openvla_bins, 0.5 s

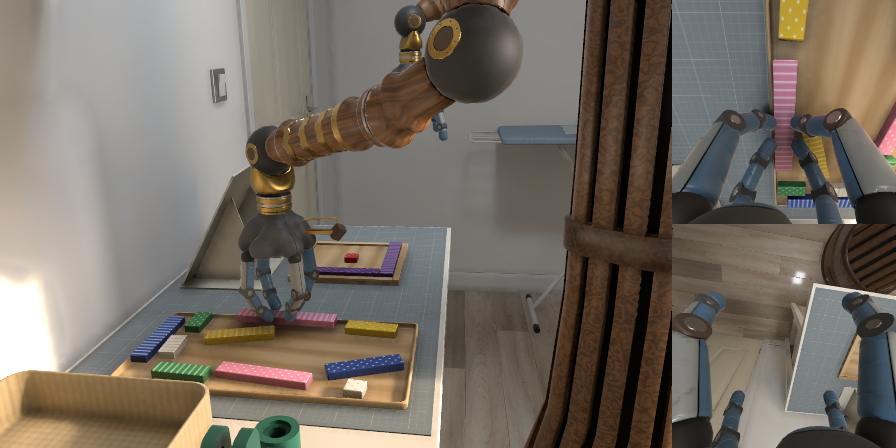R 204 -253 1651, 4 96 29, -74 22 -63, 195, tips 0 -110 179, 109 0 179, 0 109 179, -109 0 179. L -97 149 1084, 4 96 29, 56 22 -80, 33, tips 0 26 178, 27 -1 178, 2 -27 178, -26 2 179. Base. Camera 490, -4 -96 -29

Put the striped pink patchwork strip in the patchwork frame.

128 128 128 128 128 128 255 128 128 128 128 128 128 128 128 128 128 128 128 132 88 157 127 83 114 24 128 128 128 128 128 128 128 128 128 128 128 128 128 128 128
